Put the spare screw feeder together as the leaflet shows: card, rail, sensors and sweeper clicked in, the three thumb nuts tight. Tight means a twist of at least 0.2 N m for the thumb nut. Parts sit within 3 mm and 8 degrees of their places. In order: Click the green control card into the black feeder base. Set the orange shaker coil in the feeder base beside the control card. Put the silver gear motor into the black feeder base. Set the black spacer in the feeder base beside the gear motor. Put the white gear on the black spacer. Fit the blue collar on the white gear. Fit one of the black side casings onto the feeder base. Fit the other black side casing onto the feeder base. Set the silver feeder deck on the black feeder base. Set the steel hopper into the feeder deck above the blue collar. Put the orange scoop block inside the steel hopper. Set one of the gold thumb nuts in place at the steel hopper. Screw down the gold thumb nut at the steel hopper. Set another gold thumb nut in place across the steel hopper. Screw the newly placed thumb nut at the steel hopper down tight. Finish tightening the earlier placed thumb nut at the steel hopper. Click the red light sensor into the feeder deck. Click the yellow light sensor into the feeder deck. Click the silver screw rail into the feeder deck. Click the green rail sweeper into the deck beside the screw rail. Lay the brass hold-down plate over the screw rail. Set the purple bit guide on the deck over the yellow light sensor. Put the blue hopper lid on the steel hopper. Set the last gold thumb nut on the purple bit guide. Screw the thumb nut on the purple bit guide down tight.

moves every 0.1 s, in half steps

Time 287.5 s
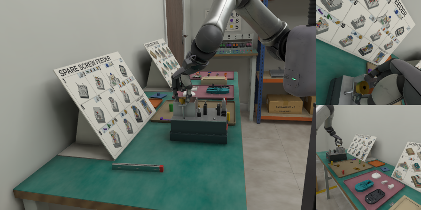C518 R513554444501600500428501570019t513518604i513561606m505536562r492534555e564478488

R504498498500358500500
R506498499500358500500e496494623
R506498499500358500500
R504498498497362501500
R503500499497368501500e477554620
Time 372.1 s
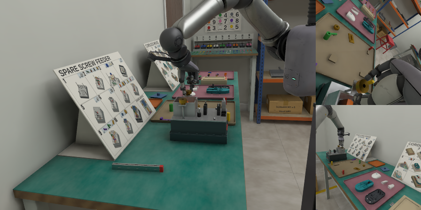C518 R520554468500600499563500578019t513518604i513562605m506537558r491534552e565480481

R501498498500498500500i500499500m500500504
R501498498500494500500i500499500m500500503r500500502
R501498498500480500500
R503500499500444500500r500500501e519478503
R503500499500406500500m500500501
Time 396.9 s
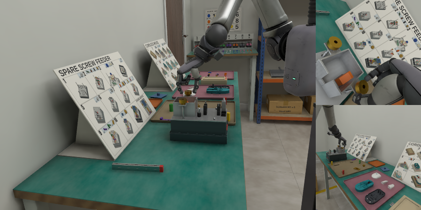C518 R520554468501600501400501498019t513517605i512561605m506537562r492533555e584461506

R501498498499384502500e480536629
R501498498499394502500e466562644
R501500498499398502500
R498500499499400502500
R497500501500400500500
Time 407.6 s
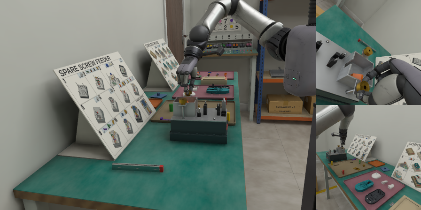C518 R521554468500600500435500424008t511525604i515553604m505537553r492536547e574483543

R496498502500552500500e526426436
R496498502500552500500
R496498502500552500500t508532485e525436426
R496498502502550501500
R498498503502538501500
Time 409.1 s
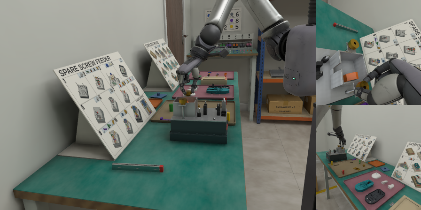C518 R520554467500600500407500463007t517526604i513553604m505537553r492536547e580466524

R500498504500542500500
R500498504500542500500
R500500504502542501500t502530485
R500498504502530501500
hold
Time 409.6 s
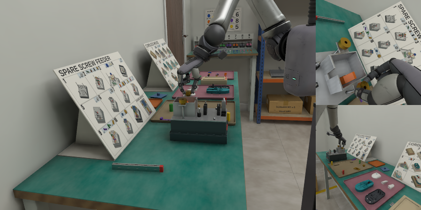C518 R520554467500600500401500487007t516526604i513553604m505537553r492536547e581463516

hold
R500498507500506500500
R500498507500504500500
Rt502530485
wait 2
R500500507500514500500
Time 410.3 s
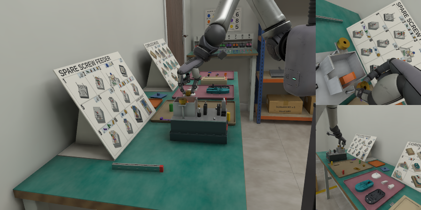C518 R520554467500600500401500489007t515526604i513553604m505537553r492536547e582463515

R500500507500528500500
R500498507500538500500
R499498509502542501500e500496467
R499498509502544501500
R501500510500542500500
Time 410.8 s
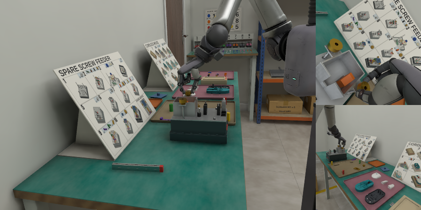C518 R520554467500600500401500514007t512526603i514553604m505537553r492536547e582462509

R501500510500532500500
hold
hold
hold
Rt509531485
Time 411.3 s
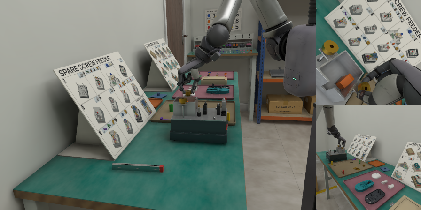C518 R520554467500600499403500523007t510525603i514553604m505537553r492536547e582462506

hold
hold
R501500510503518499500
R501498510503532499500
R502498508501544498500
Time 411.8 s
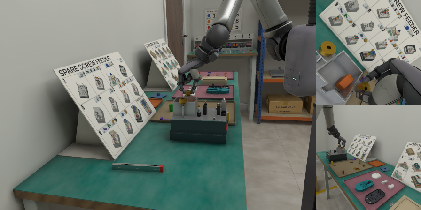C518 R520554467500600500405500532007t511525603i514552604m505537553r492536547e581462504

R502500508500546500500
R502500508500536500500
Rt510532484
Rt506530485i505472485
Rt499518491i505477487
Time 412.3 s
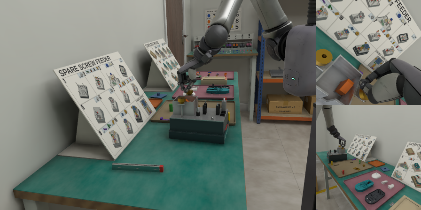C518 R519554468500600500413500549000t520541598i514544602m505537553r492536547e581462500

hold
R503498499500500500500t492491506i498510503m500499510r500498508
Rt492493506
Rm500500508
Rt496499502
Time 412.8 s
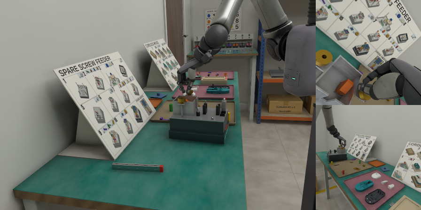C518 R519554468500600500413500549000t516537604i513553605m505536562r492534555e581462499

Rt498508496i502489497m500500499
Rt500521488i504475490m500500497r500500498
Rt502529480i507468482
Rt502526483i505475485m500500497r500500497
Rt500522485
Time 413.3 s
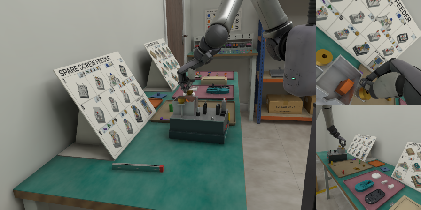C518 R519554468500600500413500549000t519545601i514545603m505536559r492534553e581463499

Rt497509494i503485492m500499500r500500499
Rt494487502i500504500m500500502r500500502
Rt493474504i499517502m500500504r500500503
Rt493474504i499517502m500501503r500500503
Rt496479503
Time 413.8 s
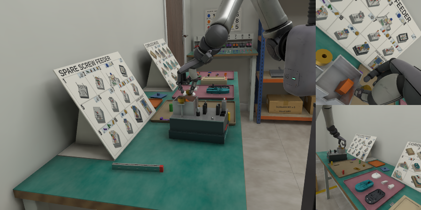C518 R520554468500600500413500549014t514522604i513560605m505537562r492534555e581462499

Rt497488501
Rt499496500
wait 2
R501498498500498500500t500501500
R501490498500496500500
R501484498500488500500
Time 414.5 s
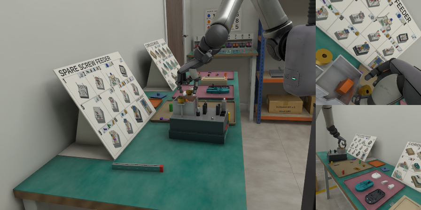C518 R520554468500600500412500548022t513516605i513563605m505537562r492534555e581462500

R501484498500476500500
R502486501500464500500
R502490501500454500500
R502492501500450500500
R503494499500450500500e504502554
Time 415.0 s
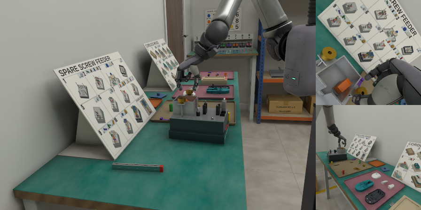C518 R520552468500600500404501529021t513516605i513563605m505537562r492534555e583461507

R503494499500450500500
R502494501500450500500
R502494501499450502500
R502496501499450502500
R502496501500450500500
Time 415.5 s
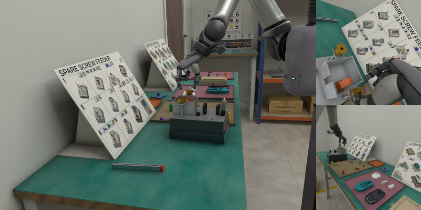C518 R520551469500600499400500491021t513516605i513563605m505537562r492534555e583463518

R502496501500450500500
R502496501500450500500e488530568
R503498502500450500500
R503498502499448502500
R503498502499448502500
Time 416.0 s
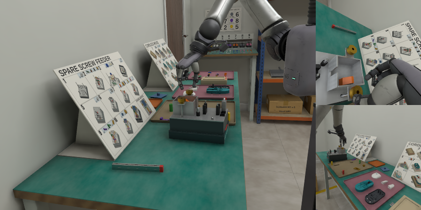C518 R520550469501600500410500457021t513516605i513563605m505537562r492534555e581469531

R502496501500450500500
R501496503500450500500
R502498504500450500500
R502498504500448500500
R503498502500448500500
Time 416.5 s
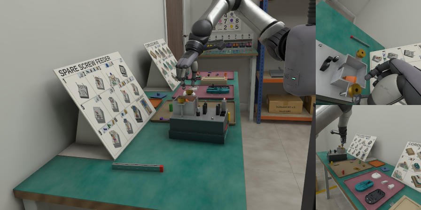C518 R521550470501600500430500428021t513516605i513563605m505537562r492534555e577480544

R503498502499448502500
R503498502499448502500
R504498505499450502500
R504496505500452500500
R503498502500466500500
